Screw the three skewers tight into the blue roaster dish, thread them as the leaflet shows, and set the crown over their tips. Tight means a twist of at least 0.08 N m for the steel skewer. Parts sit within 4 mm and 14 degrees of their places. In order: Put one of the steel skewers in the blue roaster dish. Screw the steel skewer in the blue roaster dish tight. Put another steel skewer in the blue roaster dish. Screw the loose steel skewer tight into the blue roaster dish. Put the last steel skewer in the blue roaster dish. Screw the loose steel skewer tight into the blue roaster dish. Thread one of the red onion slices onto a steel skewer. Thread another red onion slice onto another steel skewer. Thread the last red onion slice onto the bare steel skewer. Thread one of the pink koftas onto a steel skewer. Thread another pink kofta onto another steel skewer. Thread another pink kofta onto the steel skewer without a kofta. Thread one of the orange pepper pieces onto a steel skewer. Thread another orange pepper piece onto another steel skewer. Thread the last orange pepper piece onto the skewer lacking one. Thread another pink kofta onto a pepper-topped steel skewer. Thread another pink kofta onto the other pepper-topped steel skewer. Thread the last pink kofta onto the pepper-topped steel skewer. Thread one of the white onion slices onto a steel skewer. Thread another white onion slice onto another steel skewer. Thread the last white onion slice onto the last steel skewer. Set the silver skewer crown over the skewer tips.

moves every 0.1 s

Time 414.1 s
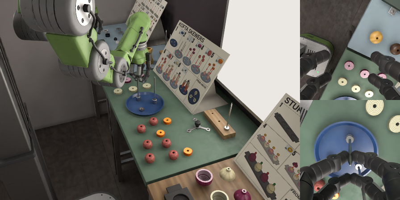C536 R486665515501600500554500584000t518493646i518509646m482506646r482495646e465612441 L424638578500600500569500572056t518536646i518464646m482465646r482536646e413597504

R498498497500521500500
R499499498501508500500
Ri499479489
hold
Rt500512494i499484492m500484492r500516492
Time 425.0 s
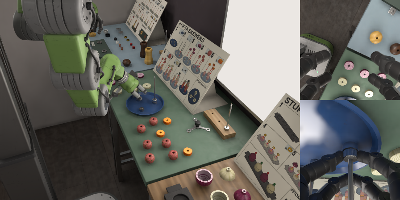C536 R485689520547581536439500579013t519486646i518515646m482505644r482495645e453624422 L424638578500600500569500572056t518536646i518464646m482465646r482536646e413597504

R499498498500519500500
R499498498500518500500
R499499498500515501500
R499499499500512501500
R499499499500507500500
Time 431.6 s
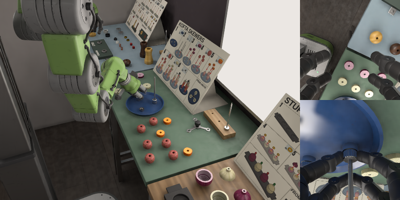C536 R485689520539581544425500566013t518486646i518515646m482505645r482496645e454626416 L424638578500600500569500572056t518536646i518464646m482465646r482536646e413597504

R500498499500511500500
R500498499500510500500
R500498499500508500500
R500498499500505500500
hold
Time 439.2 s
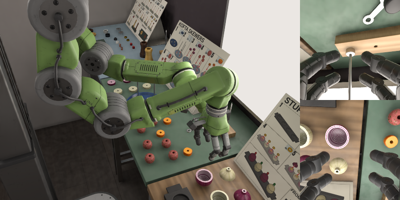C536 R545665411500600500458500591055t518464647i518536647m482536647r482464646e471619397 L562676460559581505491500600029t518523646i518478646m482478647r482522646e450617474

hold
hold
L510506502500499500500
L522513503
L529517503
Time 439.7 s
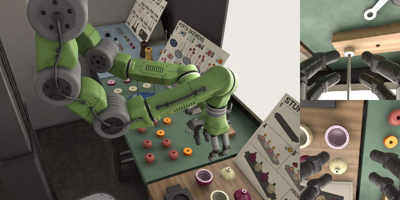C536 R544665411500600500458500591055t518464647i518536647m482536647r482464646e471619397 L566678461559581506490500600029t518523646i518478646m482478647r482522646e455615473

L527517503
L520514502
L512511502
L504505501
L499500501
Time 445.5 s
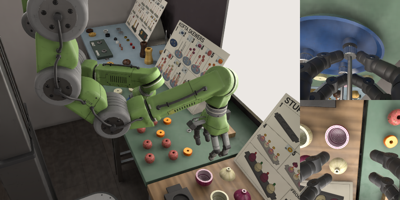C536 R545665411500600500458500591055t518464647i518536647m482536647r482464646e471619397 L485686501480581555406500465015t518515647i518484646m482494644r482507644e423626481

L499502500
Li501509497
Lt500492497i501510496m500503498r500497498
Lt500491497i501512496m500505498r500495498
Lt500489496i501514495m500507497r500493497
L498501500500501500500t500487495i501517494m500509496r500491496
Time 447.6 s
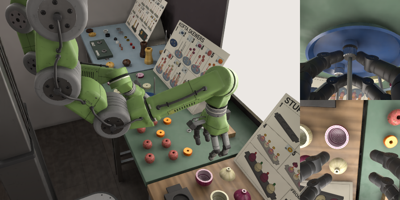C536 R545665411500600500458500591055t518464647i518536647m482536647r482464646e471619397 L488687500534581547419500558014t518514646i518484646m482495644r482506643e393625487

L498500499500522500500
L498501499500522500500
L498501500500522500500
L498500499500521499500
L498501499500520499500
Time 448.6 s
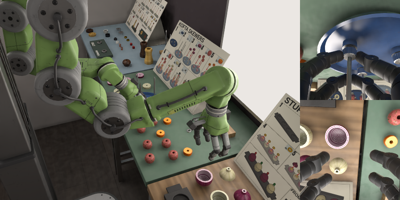C536 R545665411500600500458500591055t518464647i518536647m482536647r482464646e471619397 L489687499555581520465500594014t518514646i518484646m482495644r482506643e379622481

hold
hold
L498500500t501490496i500515494m500508496r500491496
L498498500t500497499i500505499m500503499r500497499
L498487499t500501500i500499500m500499500r500501500
L499477499500498501500t500501500i500499500m500499500r500501500
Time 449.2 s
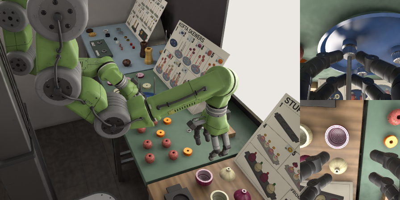C536 R545665411500600500458500591055t518464647i518536647m482536647r482464646e471619397 L489686499554581520465500594016t518515647i518483647m482494644r482507644e379621481

L500476500498487504500t500502500i500499500m500498500r500502500
L500483502496473508500t500507500i500493500m500489501r500510501
L502485503493462511500t500507500m500487502r500512502
L502484504490456512500i500496500m500487502r500512502
L500483504488454510500
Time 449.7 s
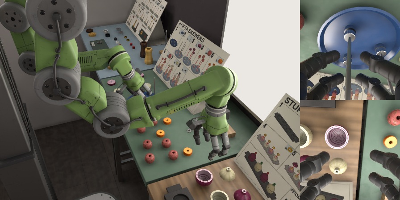C536 R544665411500600500458500591055t518464647i518536647m482536647r482464646e471619397 L488677500534589532431501572027t518521646i518478646m482484645r482516645e393624484

L498483504487453509500r500504501
L496484504485453506500m500498501
L495484503485453504500
L494487502486453501500
L494489501488453499500r500501500
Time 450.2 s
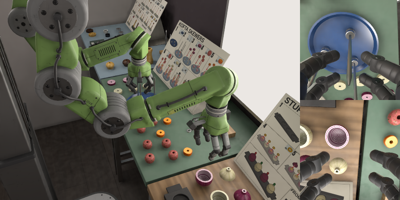C536 R545665411500600500458500591055t518464647i518536647m482536647r482464646e471619397 L486668502498598518401501487029t518522646i518478647m482478647r482522646e412623483

L493492500491453497500
L494493499493454497500
L494495498494460497500
L495496498496468496500
L496498498498479497500
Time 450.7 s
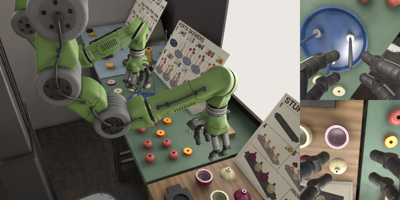C536 R545665411500600500458500591055t518464647i518536647m482536647r482464646e471619397 L483665501497600502437500423029t518522646i518478647m482478647r482523646e412624484

L498498498499487498500
L499499499499492499500
L498499499499493499500
hold
hold
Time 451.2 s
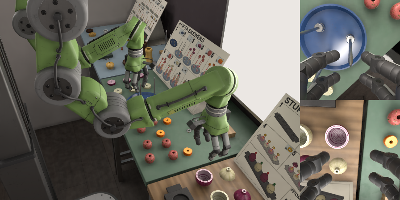C536 R545665411500600500458500591055t518464647i518536647m482536647r482464646e471619397 L483665500500600500450500413029t518522646i518478647m482478647r482523646e411625483

L499500500500500500500
hold
Lt500497500i500503500m500503500r500498500
L500499499t500495500i500505500m500506500r500496500
L500498499
Lt500495500i500505500m500506500r500496500
Lt500495500i500505500m500506500r500496500
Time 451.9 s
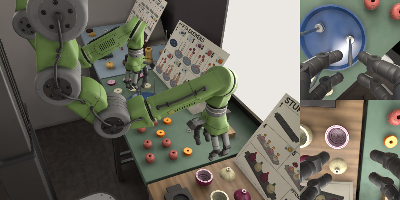C536 R545665411500600500458500591055t518464647i518536647m482536647r482464646e471619397 L483664500499600500450500413019t518517646i518482647m482483647r482519646e412625484

Lt500495500i500505500m500506500r500496500
Lt500495500i500505500m500506500r500496500
Lt501495500i500505500m500506500r500496500
Lt501495500i500505500m500506500r500496500
Lt500495500i500505500m500506499r500496500
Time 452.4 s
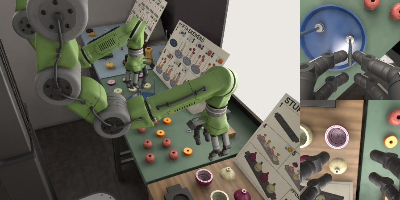C536 R545665411500600500458500591055t518464647i518536647m482536647r482464646e471619397 L483664500499600500450500413004t519510647i518489647m482492647r482513646e412625484

Lt500501500i500505500r500495500
Lt500501500i500500499
Li500500499m500501500r500495500
Lr500495500
Lr500495500
Lt500493497i500509497m500509496r500492496
Lt500488495i500516493m500516492r500486492
Lt500491496i500512495m500512494r500490494
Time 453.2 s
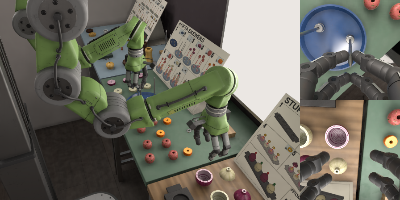C536 R545665411500600500458500591055t518464647i518536647m482536647r482464646e471619397 L483664500499600500450500413001t519508646i518492646m482496646r482507646e412625484

L498500499
Lm500511495
Li500512495m500512495r500489495
Lt500491496i500514494m500514493r500487494
Lt500490495i500517492m500516491r500484492
Lt500487494i500520490m500519489r500481490
Lt500486493i500522488m500521488r500479489
Li500523488m500522488r500478488
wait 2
L500499502500513499500
L501499504500528499500e501494500
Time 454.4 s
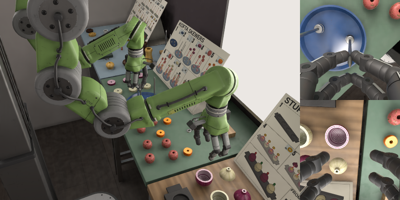C536 R545665411500600500458500591055t518464647i518536647m482536647r482464646e471619397 L483664500500600500449500414000t519507646i518492646m482497646r482507646e411625483

L503499505500542500500
L505499505500550500500
L506499504500554500500
L507499502500555499500
L508499500500555499500
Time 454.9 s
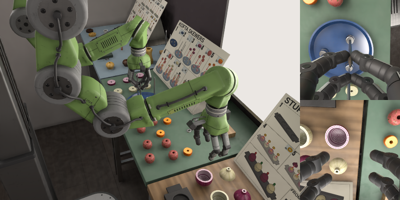C536 R545665411500600500458500591055t518464647i518536647m482536647r482464646e471619397 L486665502500600500400500490000t519507646i518492646m482497646r482507646e414622484

L508499499501555499500
L507499497501556499500
L507499496500556500500
L506499494500555500500e503491500
L505499493500555499500e501490500
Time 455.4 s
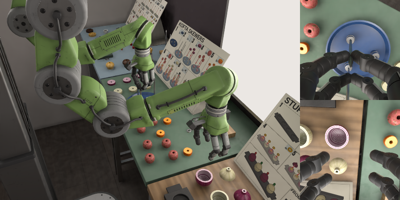C536 R545665411500600500458500591055t518464647i518536647m482536647r482464646e471619397 L490665500501600500439500579000t519508646i518493646m482497646r482507646e416619485

L503499492500555499500
L501499492501555499500
L499499491501555500500
L498500491500555500500
L497500492500555500500
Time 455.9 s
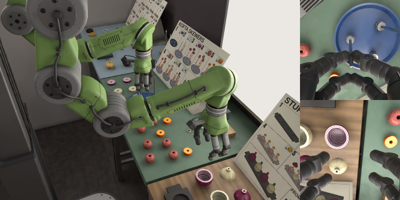C536 R545665412500600500458500591055t518464647i518536647m482536647r482464646e471619397 L491665496501600500534500594000t519508646i518493646m482497646r482507646e415615484

L495499492500555500500
L493499493500555500500
L492500494500555499500t499485492i501522488
L491500496500555499500i501521488
L490499497500556500500i501522488
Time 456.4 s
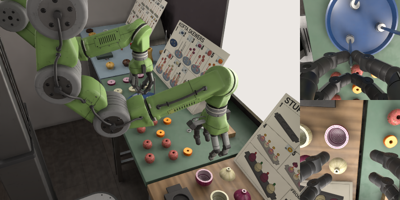C536 R545665412500600500458500591055t518464647i518536647m482536647r482464646e471619397 L488665494501600499598499522000t519508646i518493646m482497646r482507646e411612483

L490500499500556500500i502522488
L490500500500555500500i502522488e492489499
L491500502500555500500i502522488e493488499
L491500504500555500500t499485493i502522488
L492500505501555500500i502522488
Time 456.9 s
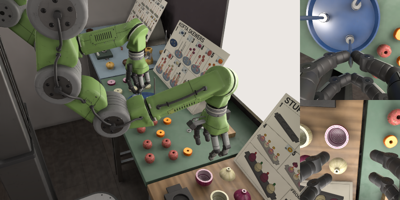C536 R545665412500600500458500591055t518464647i518536647m482536647r482464646e471619397 L484665494500600499577499437000t519508646i518493646m482497646r482507646e407606483

L493500506501555500500i502522488
L495500507500555500500i502522488
L496500508500554500500i502522488
L497500507500547500500i502522488
L498500505500536500500i502522488e502500500
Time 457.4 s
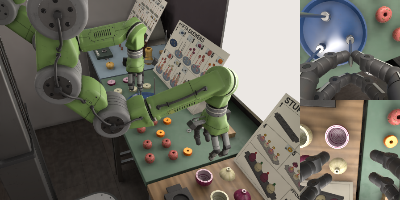C536 R545665411500600500458500591055t518464647i518536647m482536647r482464646e471619397 L483665498500600500482500402000t519508646i518493646m482497646r482507646e407603483

L498500503500520500500i502522488
L498500501501507500500i502522488
Li502522488
Li502522488
Lt499489495i502517492m500516491r500483492
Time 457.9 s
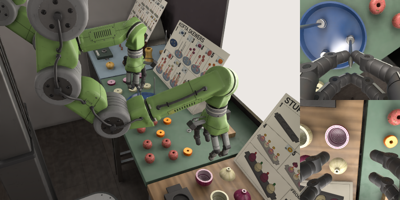C536 R545665411500600500458500591055t518464647i518536647m482536647r482464646e471619397 L483665499500600500465500406000t519508646i518493646m482497646r482507646e407603483

L498500500500497500500t500496499i501506498m500506498r500494498
L498500499500493500500t500501500i500499500m500499500r500501500
L497500498500484500500t500501500i500499500m500499500r500501500
L497500497500474500500t500502499i500498499m500498499r500502499
L498500495500459500500t500502499i500498499m500498499r500502499
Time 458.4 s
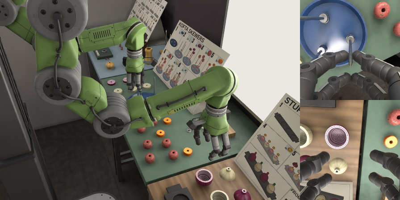C536 R545665411500600500458500591055t518464647i518536647m482536647r482464646e471619397 L482665498500600500486500401004t519510647i518490646m482495646r482509647e406604482

L500500494500448500500t500506500i500495500m500493500r500505500
L501500493500442500500t500507500i500494500m500490500r500506500
L503499493500441500500t500507501i500495501m500491501r500505501
L504499494500441500500t500502500
L505499495499441500500t500499500r500502500
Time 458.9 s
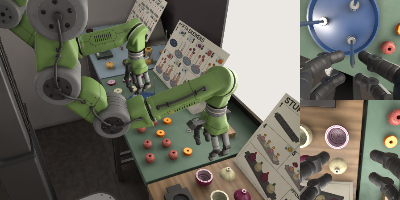C536 R545665411500600500458500591055t518464647i518536647m482536647r482464646e471619397 L483665495500600500577500436018t519519647i518484646m482485646r482515647e408609483

L506500496500441500500r500501500
L507500498500441500500m500499500
L507500500500441500500
L506499502500441500500
L506499503500441500500
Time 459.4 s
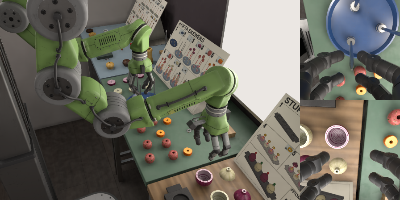C536 R545665411500600500458500591055t518464647i518536647m482536647r482464646e471619397 L487665494500600500593500538017t519517647i518484647m482484647r482516646e412614484

L505500504500441500500
L504500505500441500500
L502500507500441500500
L501499507500441500500
L500499507500441500500
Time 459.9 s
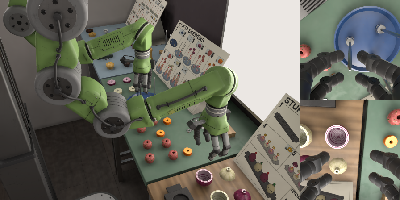C536 R545665411500600500458500591055t518464647i518536647m482536647r482464646e471619397 L490665497500600500511500599017t519517647i518484647m482484647r482516646e415618484

L498499508500441500500
L496500507500441500500
L495500506500441500500
L494500505500441500500
L492499504500441501500
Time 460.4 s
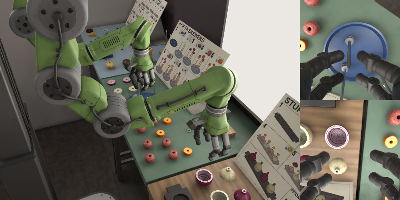C536 R545665411500600500458500591055t518464647i518536647m482536647r482464646e471619397 L488665501500600500418500557017t519517647i518484647m482484647r482516646e415622484

L492499503500441500500
L491500501500441500500
L491500500500441500500
L492500498500441500500
L493500496500442500500
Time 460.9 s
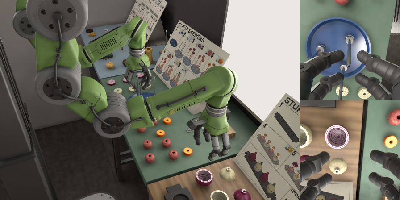C536 R545665411500600500458500591055t518464647i518536647m482536647r482464646e471619397 L484665501500600500411500454017t519517647i518484647m482484647r482516646e412625484

L494499496500451500500
L495499496500462500500
L498500497500478500500
L499500499
hold
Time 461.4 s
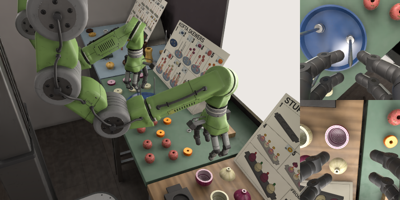C536 R545665411500600500458500591055t518464647i518536647m482536647r482464646e471619397 L483665500500600500450500413017t519517647i518484647m482484647r482516646e411626483

hold
L498499500t500495500i500505500m500505500r500495500
L497498501499500500500
Lt500495500i500505500m500505500
Lt500495500i500506500m500505500r500495500
Lt500495500i500505500m500505500r500495500
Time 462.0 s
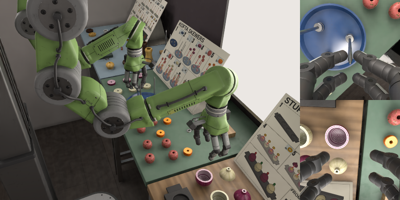C536 R545665411500600500458500591055t518464647i518536647m482536647r482464646e471619397 L482664500500600499450499413006t519511647i518489647m482489647r482511647e411626483

Lt500495500i500506500m500505500r500495500
Lt499500500i500501499m500506500r500495500
Lt500496498i500507497m500505498r500496498
Lt500490494i500516492m500512493r500488493
Lt500484492i500523488m500520488r500480488
Lt500484492i500524487m500520488r500479488
Lr500480489
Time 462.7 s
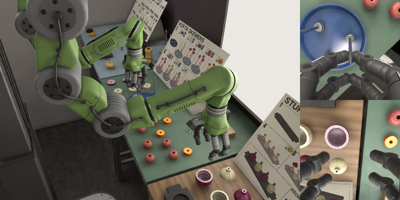C536 R545665412500600500458500591055t518464647i518536647m482536647r482464646e471619397 L482665500500600499450499413000t518508646i518492647m482495645r482505645e411626483

Lt500487494i500520490m500516491r500484492
Lt500492496i500513494m500510495r500490495
Lt500495498i500508497m500506498r500494498
Lt500498499i500503499m500502499r500498499
Lt500500499i500500499m500500499r500500499
Lt500501500i500499500m500499500r500501500
Lt500501500i500499500m500499500r500501500
Lt500502500i500498500m500498500r500502500
Lt500506500i500494500m500494500r500506500
Li500493499m500492500r500507500
Li500495500m500493501r500507501
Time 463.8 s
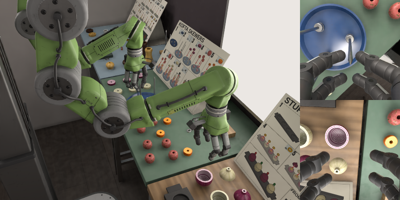C536 R545665411500600500458500591055t518464647i518536647m482536647r482464646e471619397 L482664500500600499450499413015t518515647i518485647m482487646r482513645e411626483

hold
hold
Lm500499500
Lm500499500r500501500
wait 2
L499499500t500495500i500506500m500505500r500496500
L500499500501500500500
Lt500495500
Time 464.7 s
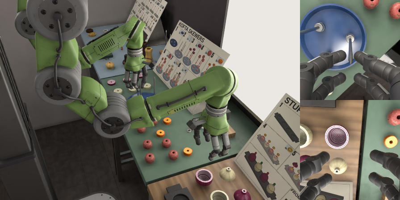C536 R545665411500600500458500591055t518464647i518536647m482536647r482464646e471619397 L482664500500600500450500413008t518512647i518488647m482488647r482513646e411626483

Lt500495500i500506499m500505500r500496500
Lt500495500i500506499m500505500r500496500
Lt501500500m500505500r500496500
Lt500501499i500500499m500505500r500496500
Lt500501499m500504500r500496500
Lr500495500
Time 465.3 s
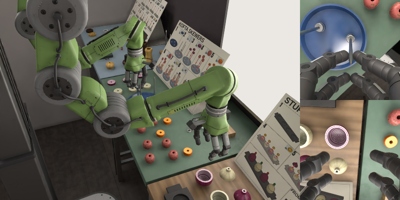C536 R545665411500600500458500591055t518464647i518536647m482536647r482464646e471619397 L482664500500600500450500413005t518511647i518490646m482494647r482508647e411626484

Lt500494498i500509497m500508496r500493497
Lt500488495i500517493m500516491r500485492
Lt500483492i500523488m500523486r500479487
hold
Li500522489m500521488
Lr500480489
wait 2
L500499501500513500500
L501499503500528500500
